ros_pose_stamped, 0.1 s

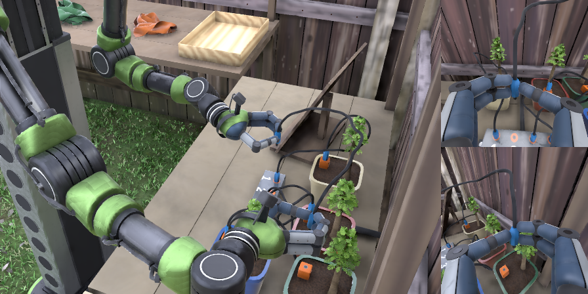R 730 -107 292, 52 84 -13, 85 -52 10, 8, tips 0 -13 128, 12 12 130, -12 12 131. L 544 171 218, 97 23 -12, 22 -97 -9, 8, tips 0 14 129, 12 -12 130, -12 -11 130. Base. Camera 857 -637 831, -41 69 -60, 86 51 0
right_pose: {position: {x: 0.7299, y: -0.1075, z: 0.2921}, orientation: {x: -0.638, y: -0.398, z: -0.592, w: 0.289}}
right_gripper: {position: 0.0075}
right_thumb: {thumb_x: 0.0000, thumb_y: -0.0130, thumb_z: 0.1276}
right_index: {index_x: 0.0115, index_y: 0.0117, index_z: 0.1305}
right_middle: {middle_x: -0.0115, middle_y: 0.0116, middle_z: 0.1308}
left_pose: {position: {x: 0.5436, y: 0.1705, z: 0.2178}, orientation: {x: -0.746, y: -0.052, z: -0.655, w: 0.105}}
left_gripper: {position: 0.0083}
left_thumb: {thumb_x: 0.0000, thumb_y: 0.0141, thumb_z: 0.1290}
left_index: {index_x: 0.0115, index_y: -0.0117, index_z: 0.1296}
left_middle: {middle_x: -0.0115, middle_y: -0.0108, middle_z: 0.1302}
base: {forward: 0.0000, left: 0.0000, turn_left: 0.000}

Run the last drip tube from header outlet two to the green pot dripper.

right_pose: {position: {x: 0.7298, y: -0.1074, z: 0.2692}, orientation: {x: -0.638, y: -0.399, z: -0.592, w: 0.289}}
right_gripper: {position: 0.0000}
right_thumb: {thumb_x: 0.0000, thumb_y: -0.0052, thumb_z: 0.1234}
right_index: {index_x: 0.0115, index_y: 0.0046, index_z: 0.1271}
right_middle: {middle_x: -0.0115, middle_y: 0.0035, middle_z: 0.1266}
left_pose: {position: {x: 0.5433, y: 0.1706, z: 0.1937}, orientation: {x: -0.746, y: -0.052, z: -0.655, w: 0.105}}
left_gripper: {position: 0.0000}
left_thumb: {thumb_x: 0.0000, thumb_y: 0.0070, thumb_z: 0.1256}
left_index: {index_x: 0.0115, index_y: -0.0051, index_z: 0.1259}
left_middle: {middle_x: -0.0115, middle_y: -0.0033, middle_z: 0.1262}
base: {forward: 0.0000, left: -0.0001, turn_left: 0.000}
